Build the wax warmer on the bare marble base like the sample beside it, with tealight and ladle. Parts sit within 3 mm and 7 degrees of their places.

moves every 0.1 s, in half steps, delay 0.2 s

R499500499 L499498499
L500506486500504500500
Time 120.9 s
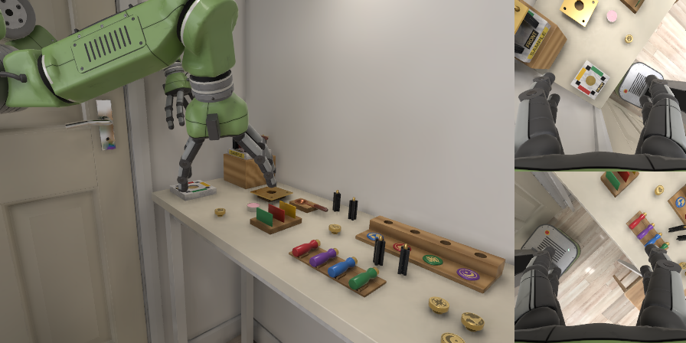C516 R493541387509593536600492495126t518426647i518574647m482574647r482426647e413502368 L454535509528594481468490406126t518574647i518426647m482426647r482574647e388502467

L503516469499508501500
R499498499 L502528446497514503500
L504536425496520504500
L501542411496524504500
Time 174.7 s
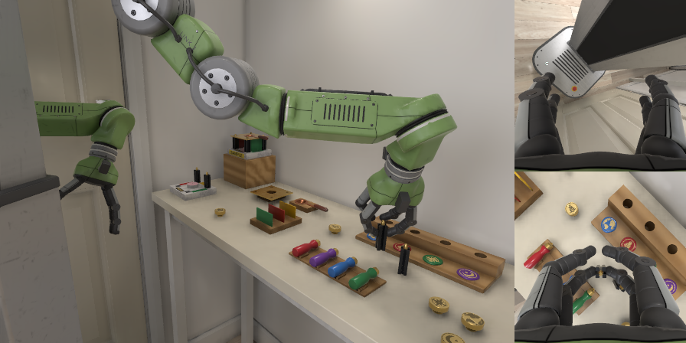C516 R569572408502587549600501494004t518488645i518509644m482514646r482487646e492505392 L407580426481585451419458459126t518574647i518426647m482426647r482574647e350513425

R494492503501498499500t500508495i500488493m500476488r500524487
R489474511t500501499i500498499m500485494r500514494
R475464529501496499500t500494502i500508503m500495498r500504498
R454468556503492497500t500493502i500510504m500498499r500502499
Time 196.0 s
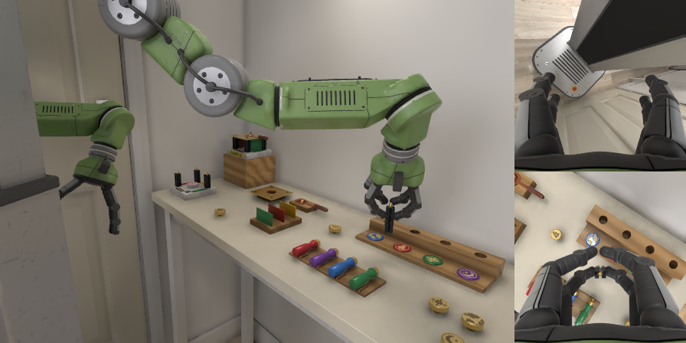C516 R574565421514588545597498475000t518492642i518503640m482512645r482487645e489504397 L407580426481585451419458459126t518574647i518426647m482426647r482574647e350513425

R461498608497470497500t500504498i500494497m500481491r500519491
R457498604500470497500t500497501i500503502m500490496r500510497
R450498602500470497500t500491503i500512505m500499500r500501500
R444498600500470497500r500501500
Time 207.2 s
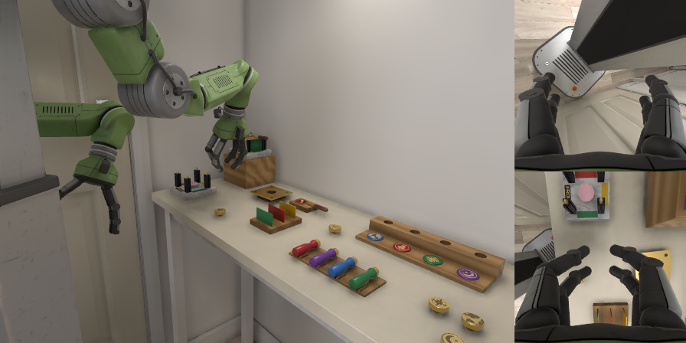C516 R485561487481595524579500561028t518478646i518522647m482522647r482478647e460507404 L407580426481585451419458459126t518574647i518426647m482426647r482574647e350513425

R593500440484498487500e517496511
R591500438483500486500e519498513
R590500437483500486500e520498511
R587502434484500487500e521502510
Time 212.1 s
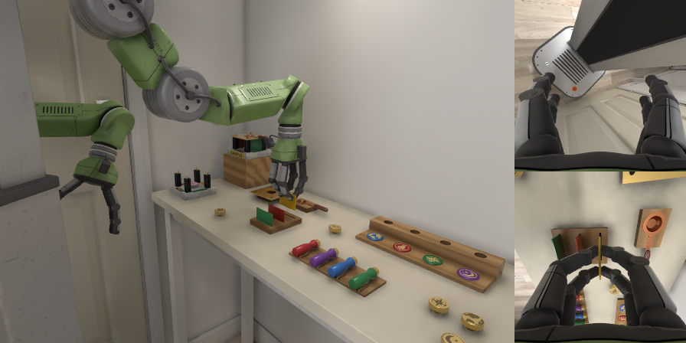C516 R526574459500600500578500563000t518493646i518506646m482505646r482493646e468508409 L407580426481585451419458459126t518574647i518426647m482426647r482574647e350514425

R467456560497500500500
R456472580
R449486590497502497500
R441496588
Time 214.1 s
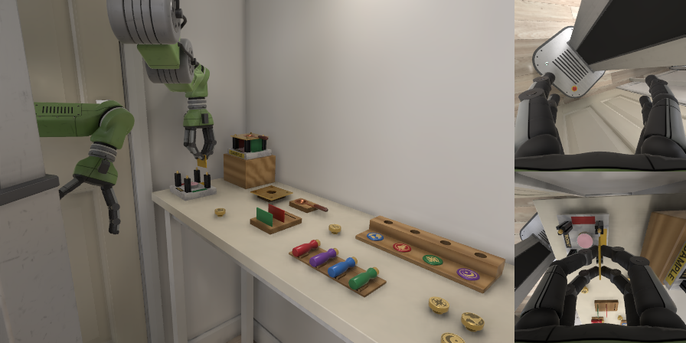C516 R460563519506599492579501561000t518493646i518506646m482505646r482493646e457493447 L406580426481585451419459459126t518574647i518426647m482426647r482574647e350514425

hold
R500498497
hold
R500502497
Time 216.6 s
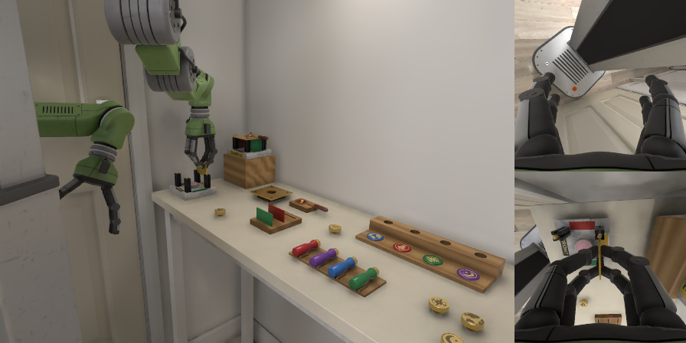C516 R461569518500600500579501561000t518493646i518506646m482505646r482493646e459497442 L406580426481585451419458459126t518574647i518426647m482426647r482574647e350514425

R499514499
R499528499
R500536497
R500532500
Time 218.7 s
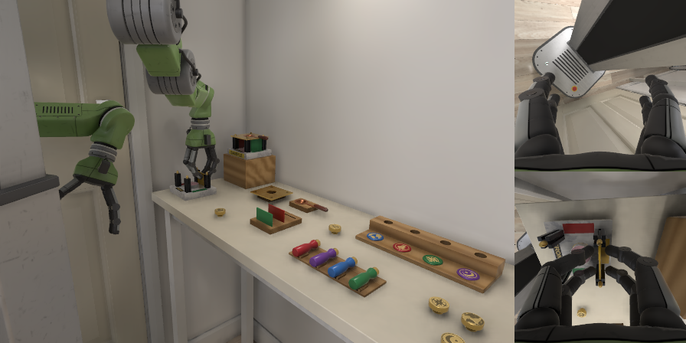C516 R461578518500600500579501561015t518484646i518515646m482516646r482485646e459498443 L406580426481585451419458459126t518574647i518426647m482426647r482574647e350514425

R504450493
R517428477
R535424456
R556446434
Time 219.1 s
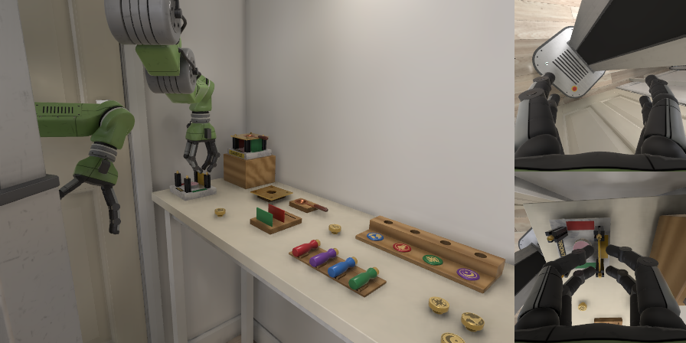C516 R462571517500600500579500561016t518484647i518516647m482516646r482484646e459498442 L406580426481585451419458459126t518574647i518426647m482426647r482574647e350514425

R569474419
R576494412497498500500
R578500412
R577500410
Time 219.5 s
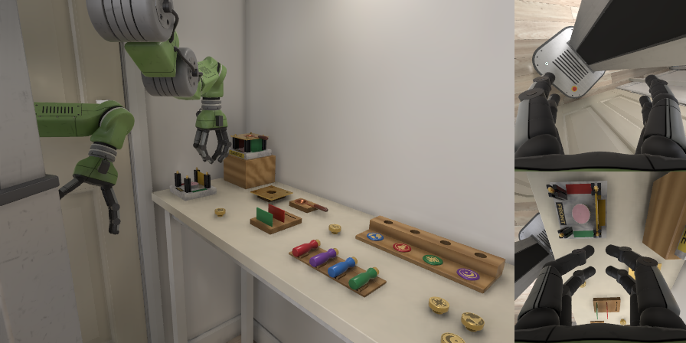C516 R476561501499600500579500561016t518484647i518516647m482516646r482484646e462499425 L406580426481585451419458459126t518574647i518426647m482426647r482574647e350514425

R576500412e501516436
R577500410e498514442
R574500410499498499500e494510449
R574500410e492506456
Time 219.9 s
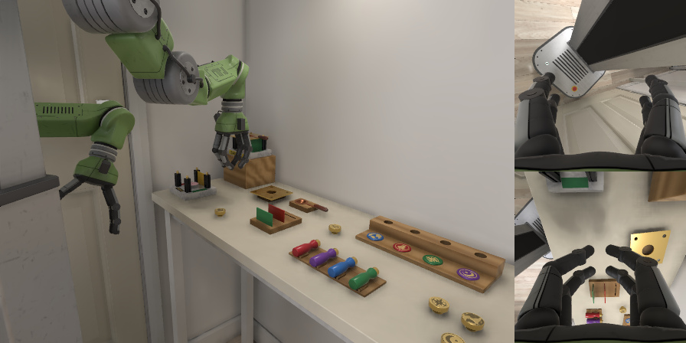C516 R490561485499600500579501562016t518484647i518516647m482516646r482484646e463501415 L407580426481585451419458459126t518574647i518426647m482426647r482574647e350514425

R577502410e491508463
R577504413
R571512416
R559536429500498497500
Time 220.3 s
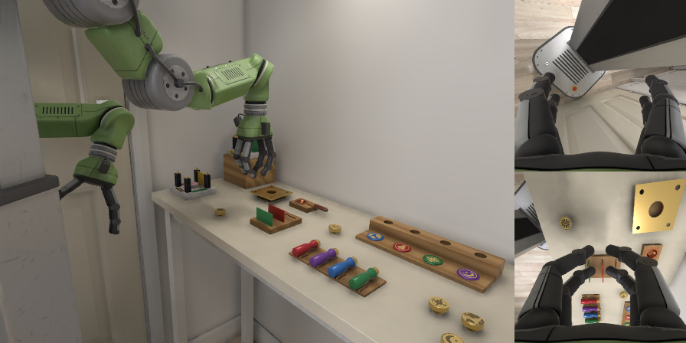C516 R506561467499600500578501562016t518484647i518516647m482516646r482484646e462503405 L407580426481585451419458459126t518574647i518426647m482426647r482574647e350514425

R546562444
R528566469
R511556486
R501534496
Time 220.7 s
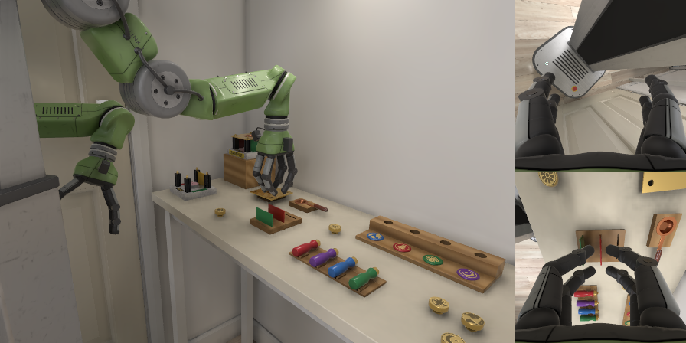C516 R518572453499600500578500563016t518484647i518516647m482516646r482484646e461507402 L407580426481585451419458459126t518574647i518426647m482426647r482574647e350514425

hold
hold
hold
hold
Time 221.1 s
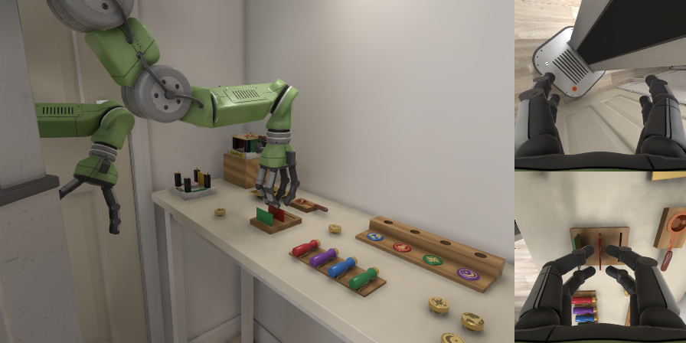C516 R519576453500600500578500563016t518484647i518516647m482516646r482484646e461508402 L407580426481585451419458459126t518574647i518426647m482426647r482574647e350514425

hold
R499500501
hold
hold
hold
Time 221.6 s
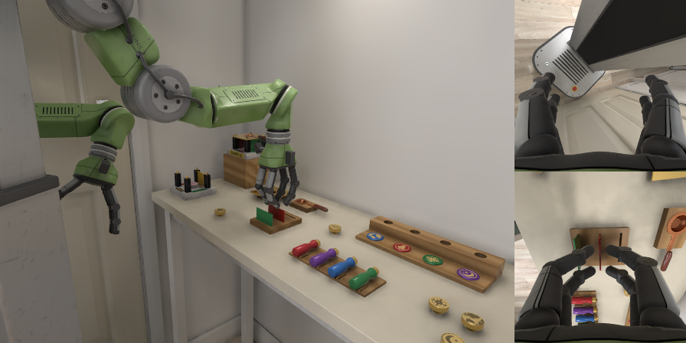C516 R519576453500600500578500563016t518484647i518516647m482516646r482484646e461508402 L407580426481585451419458459126t518574647i518426647m482426647r482574647e350514425

R499514499t500506500i500494500m500496501r500504501
R497526500
R497524500500502500500t500506500i500494500m500495500r500504500
R500516500t500506500i500494500m500493500r500506500
R500508500500500500500t500506500i500494500r500506500
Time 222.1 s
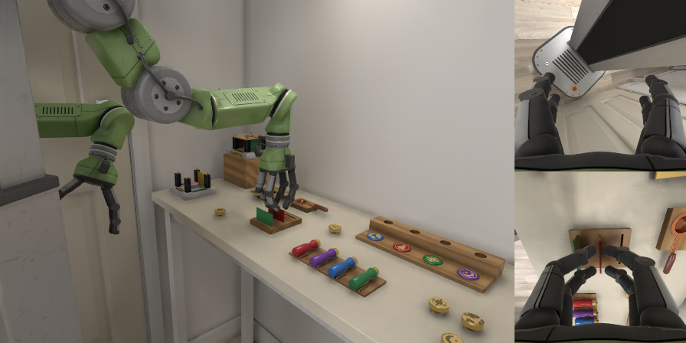C516 R519579453500600500578500563007t518489647i518512647m482514647r482487647e461508402 L407580426481585451419458459126t518574647i518426647m482426647r482574647e350514425

Rt500501500i500498500m500494500r500505500
R497502497t500506497i500492496m500493496r500506497
R497504497t500515492i500478488m500479489r500519490
Rt500524486i500467479m500469480r500530480
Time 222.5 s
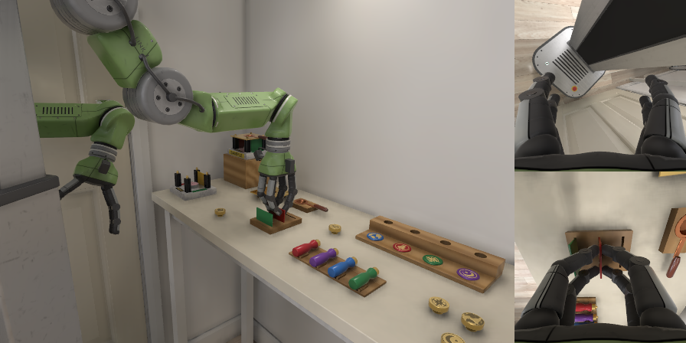C516 R519581453500600500578500562000t518493648i518509648m482509648r482492647e461509403 L407580426481585451419458459126t518574647i518426647m482426647r482574647e350514425

Rt500526484i500464476m500466477r500533477
Rr500533478
Rr500532479
hold
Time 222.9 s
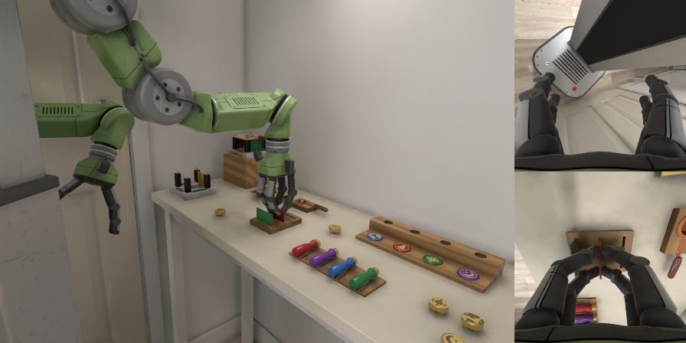C516 R519582453500600500578500562000t518494646i518507646m482506646r482494645e461509403 L407580426481585451419458459126t518574647i518426647m482426647r482574647e350514425

R499494499
R500486500
R500472500
R499464499
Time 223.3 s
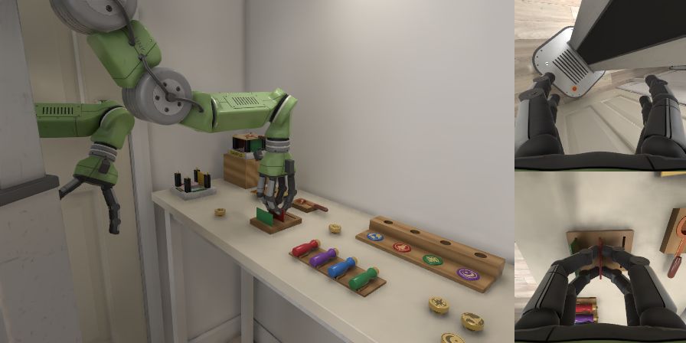C516 R519581453500600500578500562000t518494646i518507646m482506646r482494646e461509403 L407580426481585451419458459126t518574647i518426647m482426647r482574647e350514425

R499468499
R499478499
R500488500
hold
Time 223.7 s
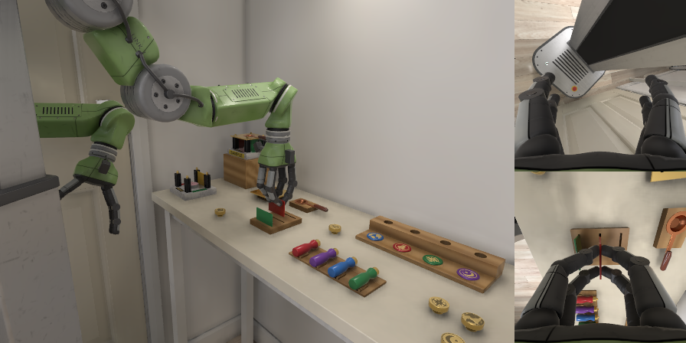C516 R518575453500600500578500562000t518494646i518507646m482506646r482494646e461507402 L407580426481585451419458459126t518574647i518426647m482426647r482574647e350514425

R500498500
hold
R497494500
R497474500
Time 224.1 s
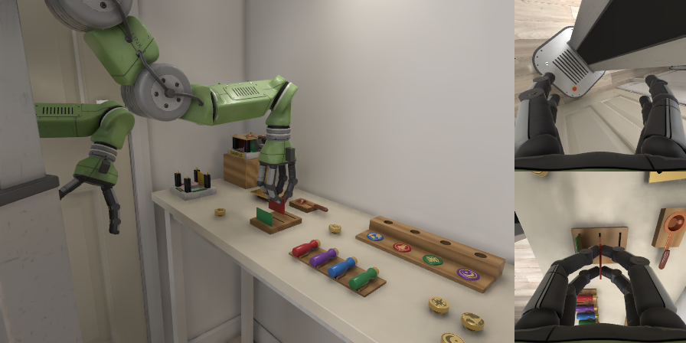C516 R519574453500600500578500562000t518494646i518507646m482506646r482494646e461507402 L407580426481585451419458459126t518574647i518426647m482426647r482574647e350514425

R496452504500498500500
R483438520500488500500
R468436536499478499500
R455456551499468499500
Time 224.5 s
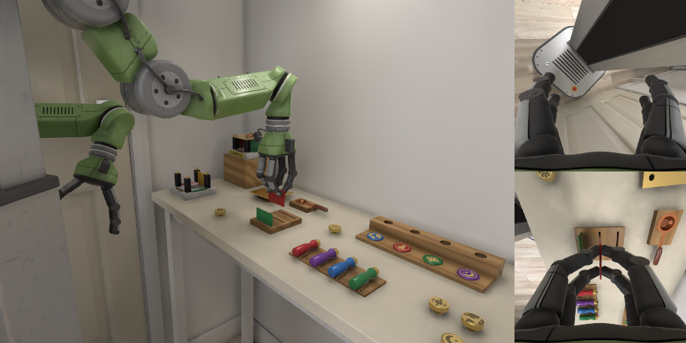C516 R518567454500600500577500563000t518494646i518507646m482506646r482494646e461506402 L407580426481585451419458459126t518574647i518426647m482426647r482574647e350514425

R448484558497464500500
R445498561497462500500
R444500563499462499500
R444500560500462500500
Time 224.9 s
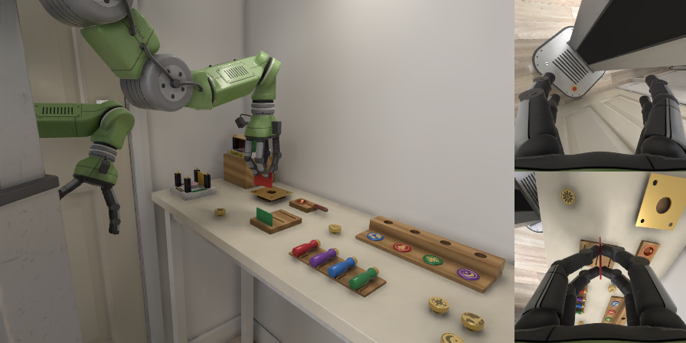C516 R508560465502600498560500580000t518494646i518507646m482506646r482494646e461503404 L407580426481585451419458459126t518574647i518426647m482426647r482574647e350514425

R444498560501462499500
R443498559501462499500
R441498557501462499500
R440500556500462500500
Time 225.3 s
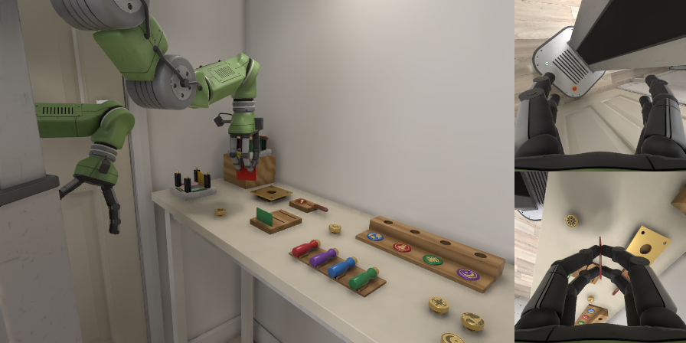C516 R497560478504600498536500593000t518494646i518507646m482506646r482494646e462503409 L407580426481585451419458459126t518574647i518426647m482426647r482574647e350514425

R440500556500460500500
R440498556501460499500
R438498554501462499500
R437498553501462499500
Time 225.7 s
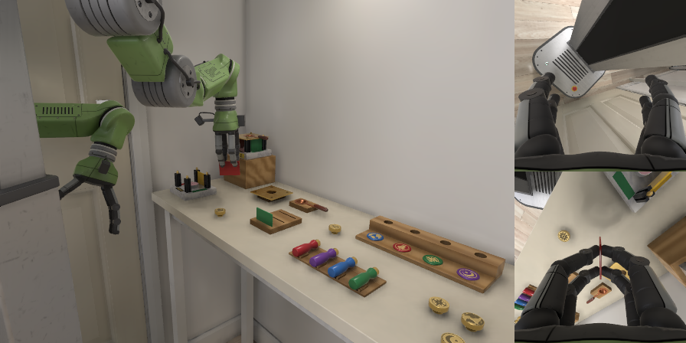C516 R484560490505600499508500600000t518494646i518507646m482506646r482494646e462503415 L407580426481585451419458459126t518574647i518426647m482426647r482574647e350514425

R437498550501462499500
R437498550501462499500
R435498552501462499500
R434498550501462499500
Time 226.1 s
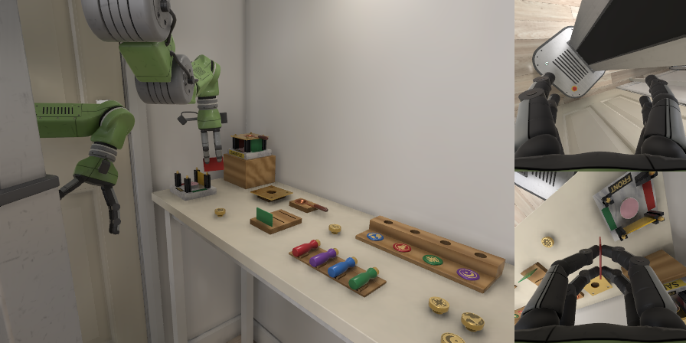C516 R471560502507600501480500598000t518494646i518507646m482506646r482494646e460502423 L407580426481585451419458459126t518574647i518426647m482426647r482574647e350514425

R434498547501462499500
R435498546504462499500
R438500543503464500500
R452508534501472499500
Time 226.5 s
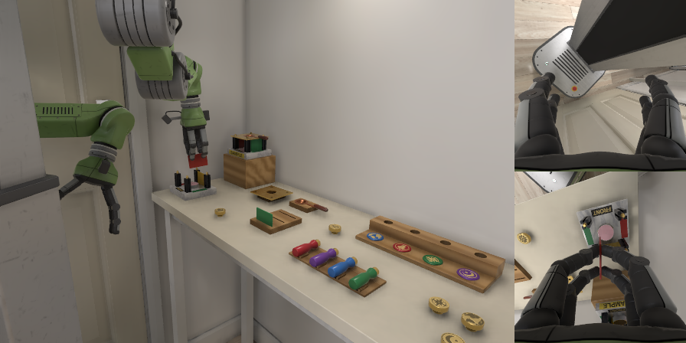C516 R455560514508600504450500587000t518494646i518507646m482506646r482494646e455500434 L406580426481585451419458459126t518574647i518426647m482426647r482574647e350514425

R468514522501482499500
R485512507
R497502500501498501500i500464475m500467478r500531480
hold
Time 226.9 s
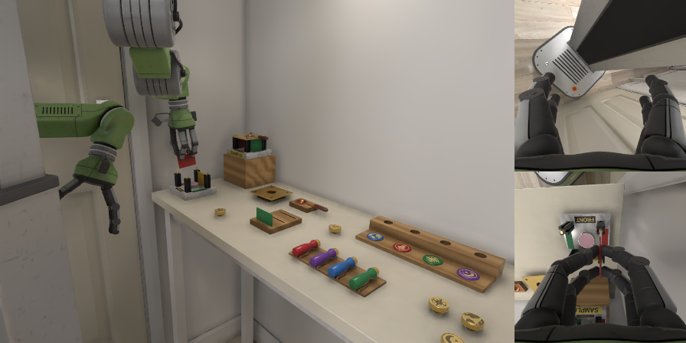C516 R448563519508600506438501579000t518494646i518507646m482506646r482494646e453499439 L406580426481585451419458459126t518574647i518426647m482426647r482574647e350514425

hold
hold
hold
R500508500
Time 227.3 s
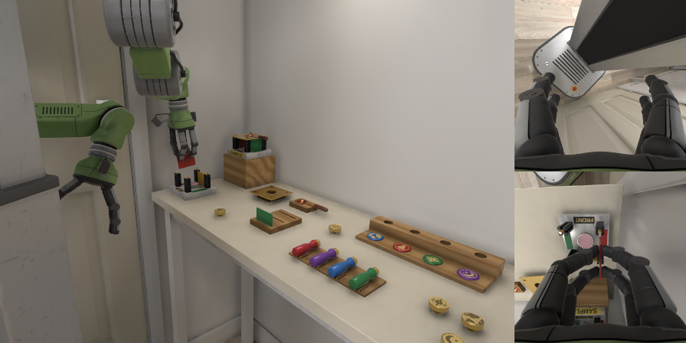C516 R448563519508600506438500578000t518494646i518507646m482506646r482494646e453499439 L406580426481585451419458459126t518574647i518426647m482426647r482574647e349514425

R501516499500498500500
R501518499
R500514497
R499508496
R499502496
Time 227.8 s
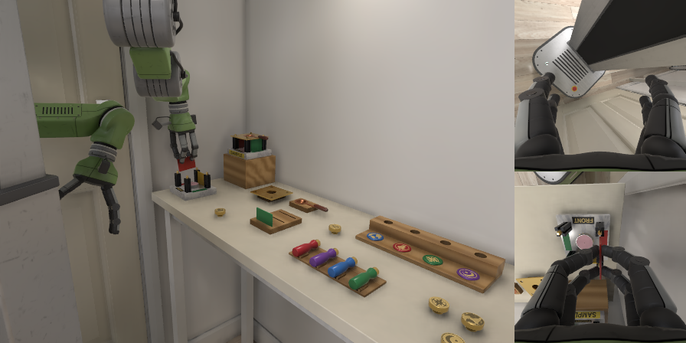C516 R448566520508600506437500578000t518494646i518507646m482506646r482494646e453500439 L406580426481585451419458459126t518574647i518426647m482426647r482574647e350514425

R499502499500500503500
R501506499497500506500
R506510503493500510500
R507510504492500511500
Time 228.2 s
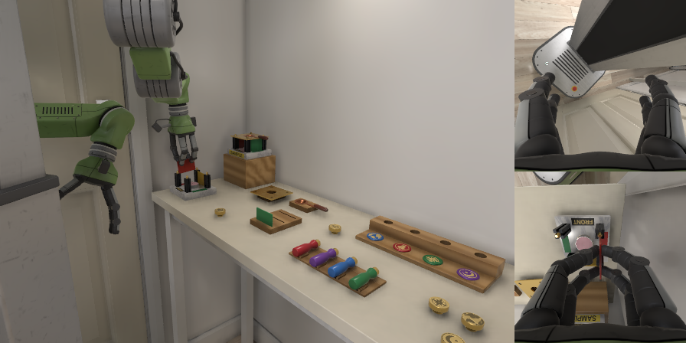C516 R448567519507600506437500578000t518494646i518507646m482506646r482494646e453500439 L406580426481585451419458459126t518574647i518426647m482426647r482574647e350514425

R504506501494500509500
hold
hold
R500498497500500500500
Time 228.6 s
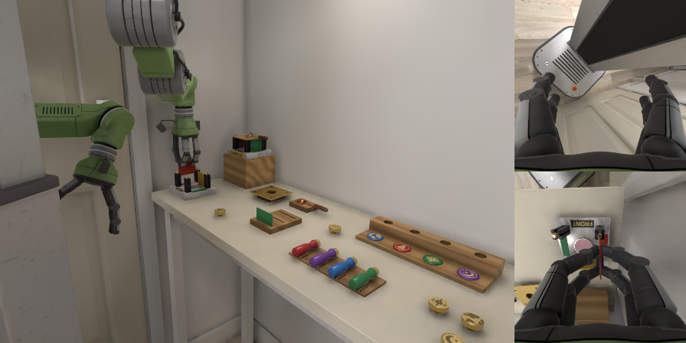C516 R448569520500600501437500578000t518494646i518507646m482506646r482494646e454499443 L407580426481585451419458459126t518574647i518426647m482426647r482574647e350514425

hold
R500500500
R500512500
R499526499
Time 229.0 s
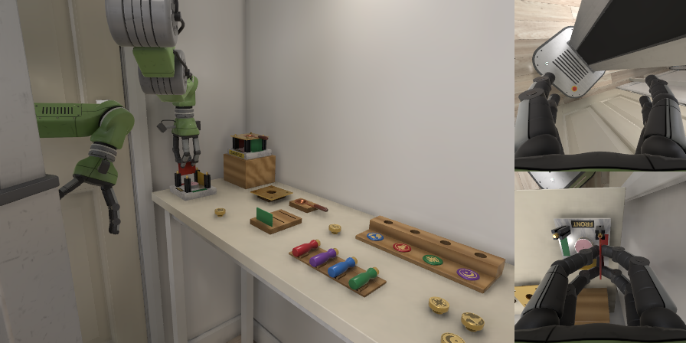C516 R448569520500600500437500578000t518494646i518507646m482506646r482494646e454498443 L406580426481585451419459459126t518574647i518426647m482426647r482574647e349514425

R500534497
R500532497
R500522497
R500514497
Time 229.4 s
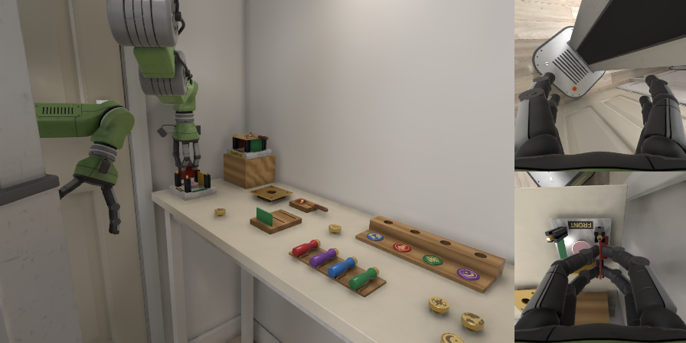C516 R448574520500600500437500578000t518494646i518507646m482506646r482494646e454499444 L406580426481585451419458459126t518574647i518426647m482426647r482574647e350514425

hold
hold
hold
Rt500514493i500480490m500482491r500517492
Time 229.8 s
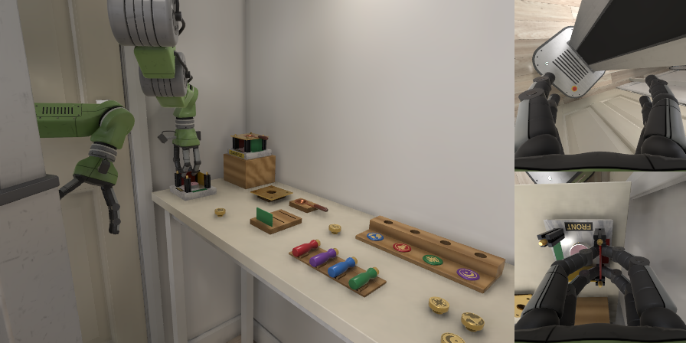C516 R448578520500600500437500578000t518494646i518507646m482506646r482494646e454500444 L406580426481585451419458459126t518574647i518426647m482426647r482574647e349514425

Rt500500499i500499500m500499500r500501500
Rt500499500i500501500m500501500r500499500
R500498497t500499500i500501500m500501500
Rt500499499i500501499m500501499r500499499
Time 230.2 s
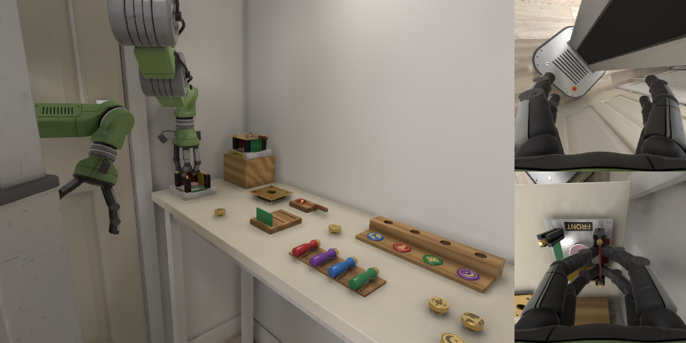C516 R448577520500600500437500578000t518493647i518508647m482508647r482492647e454500444 L406580426481585451419458459126t518574647i518426647m482426647r482574647e350514425

Rt500498499i500502499m500502499r500498499
Rt500493500i500507500m500507500r500493500
Ri500506500m500506500
Ri500504500r500496501
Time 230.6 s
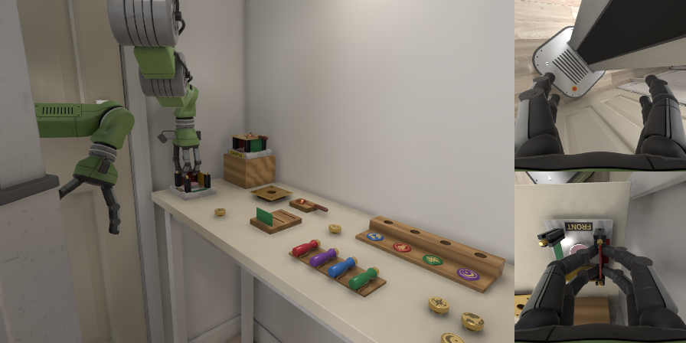C516 R448577520500600500437500578004t518490646i518510646m482510646r482490646e454500444 L406580426481585451419458459126t518574647i518426647m482426647r482574647e350514425

Rt500499500
hold
hold
hold
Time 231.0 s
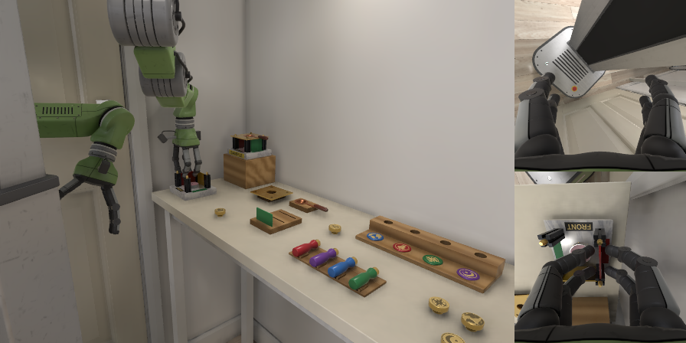C516 R448577520500600500437500578014t518485647i518515646m482515646r482485647e454500444 L406580426481585451419458459126t518574647i518426647m482426647r482574647e350514425

hold
hold
R500484497
R500468497
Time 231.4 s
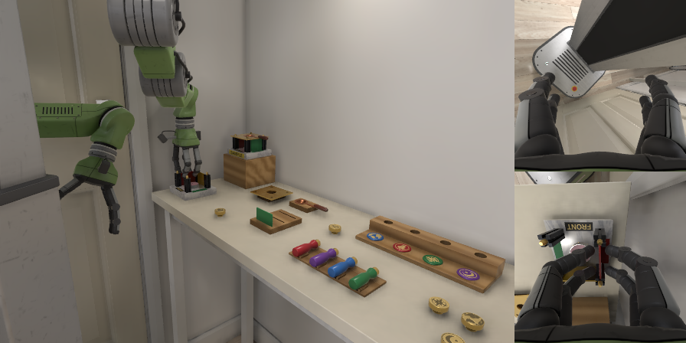C516 R448577520500600500437500578014t518485646i518515646m482515646r482485647e454500444 L406580426481585451419458459126t518574647i518426647m482426647r482574647e350514425

R501448499e500500494 Le500498500
R501436499e501496496
R501444499e500492500
R500460497e500490503
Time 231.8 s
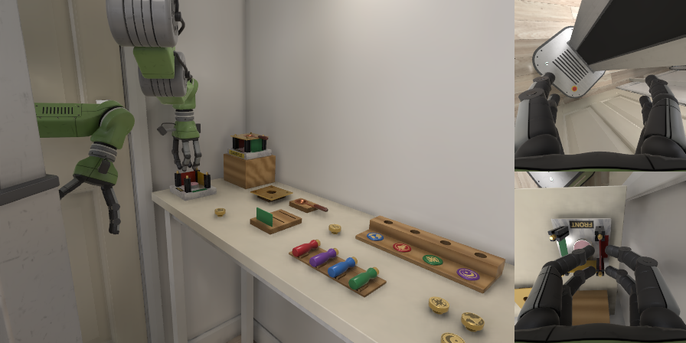C516 R449570520500600501437499578014t518485646i518515646m482515646r482485647e454500443 L406580426481585451419458459126t518574647i518426647m482426647r482574647e350514425

R500480497e500496503
hold
hold
hold
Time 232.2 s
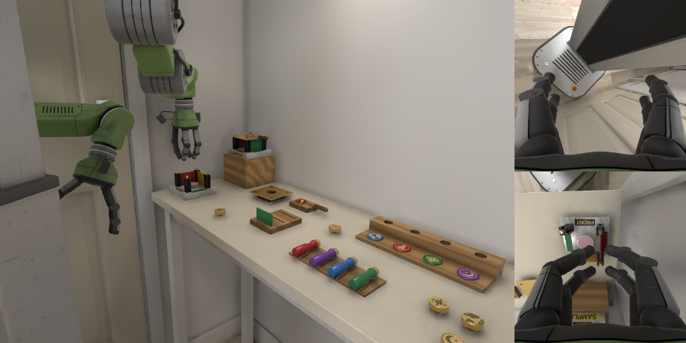C516 R449563520500600501437500578014t518485646i518515646m482515646r482485647e454498442 L406580426481585451419458459126t518574647i518426647m482426647r482574647e350513425

L500496500506506497500
L501492504510512496500
L500488508514518491500
L500486511518524490500
L503482511520528488500
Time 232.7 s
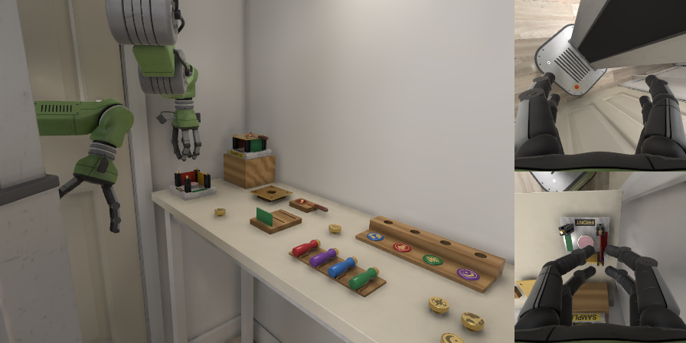C516 R449563520500600500437500578014t518485646i518515646m482515646r482485647e454498442 L407579427481587455416461462126t518574647i518426647m482426647r482574647e349513425

L504480513521528487500
L506478514521526487500
L507474513521526487500
L510470513521528487500
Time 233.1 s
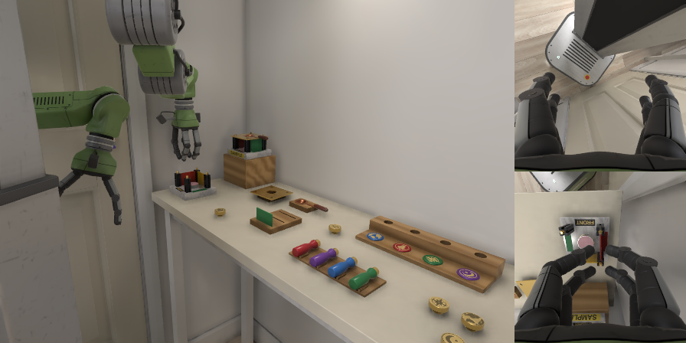C516 R449563520500600500437500578014t518485646i518515646m482515646r482485647e454498442 L407576430481594471407473474126t518574647i518426647m482426647r482574647e345512426

L509470511520526488500
L511466511520526486500
L511464511520526486500
L514460511520526486500
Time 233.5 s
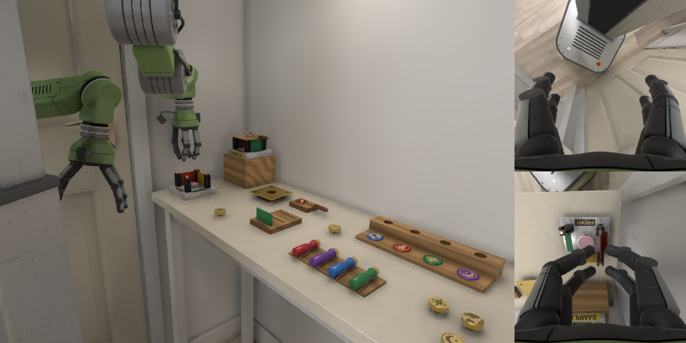C516 R449563520500600500437500578014t518485646i518515646m482515646r482485647e454498442 L409570434487598489402485489126t518574647i518426647m482426647r482574647e342510428

L516460510520526486500
L513466507517522489500
L510472504513514493500
L504484501506508497500
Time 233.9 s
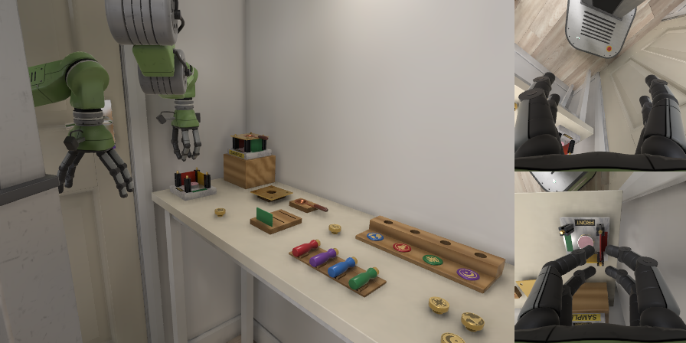C516 R449563520500600500437500578014t518485646i518515646m482515646r482485647e454498442 L412562437497600505400496507126t518574647i518426647m482426647r482574647e338508430

hold
hold
hold
hold
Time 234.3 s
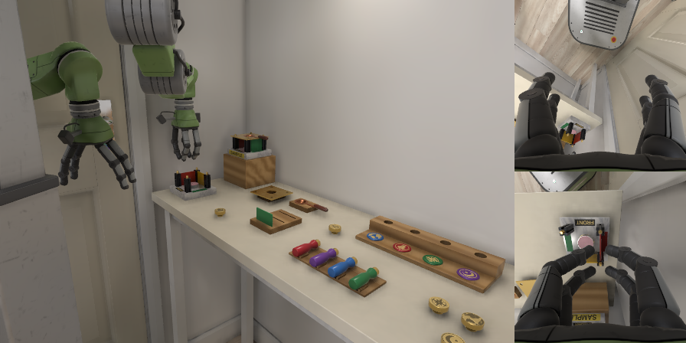C516 R449563520500600500437500578014t518485646i518515646m482515646r482485647e454498442 L413559438501599510401499514126t518574647i518426647m482426647r482574647e337508432

hold
L500500497
hold
L500500497
hold
L500500497
B499501500
B492506500
B480514500
R496496496 L496498496501500499500 B470521500
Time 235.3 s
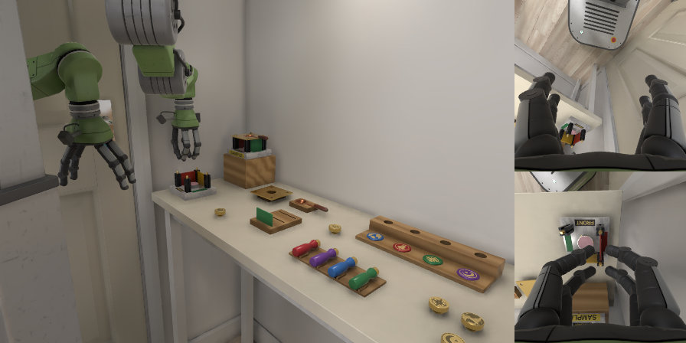C516 R448563519500600500437500578014t518485646i518515646m482515646r482485647e453498442 L413559438500600510401499514126t518574647i518426647m482426647r482574647e336508431

B467523500
B472519500
L497500497 B485511500
hold
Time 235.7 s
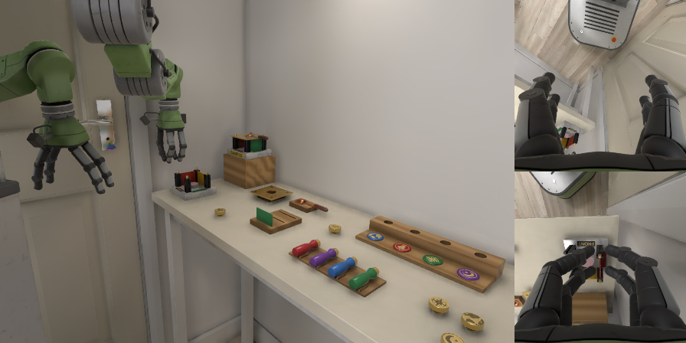C516 R436562511500600501437499578014t518485646i518515646m482515646r482485647e444499434 L401559429501599511401500514126t518574647i518426647m482426647r482574647e326508425

hold
hold
hold
hold
